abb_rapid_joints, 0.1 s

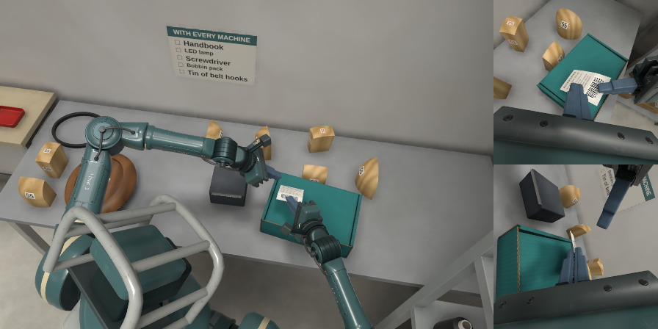R joints 34 54 -37 120 -113 36 -78, 511 -127 994, 63 70 -34, 40 9 91, 0. L joints 110 22 -107 94 -89 35 22, 546 -63 1041, 42 -59 -69, -82 -57 -2, 0. Torso joints 364. Base. Camera -63 -254 1964, 53 25 -81, 45 -89 2
T_ROB_R: MoveAbsJ [33.9,54.2,-36.8,119.6,-113.1,36.1,-78.0], vmax, fine, tool0;
T_ROB_R: g_MoveTo 0.2;
T_ROB_L: MoveAbsJ [109.9,21.8,-107.5,94.2,-89.3,35.1,22.5], vmax, fine, tool0;
T_ROB_L: g_MoveTo 0.0;
Set_torso [364.5];
Set_base [0.0,0.0,0.0];

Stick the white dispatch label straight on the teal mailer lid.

T_ROB_R: MoveAbsJ [31.0,60.9,-34.5,116.4,-102.0,30.2,-87.5], vmax, fine, tool0;
T_ROB_L: MoveAbsJ [104.6,13.0,-105.2,81.1,-84.7,36.2,13.4], vmax, fine, tool0;
T_ROB_L: g_MoveTo 0.2;
Set_base [0.1,-0.2,0.0];
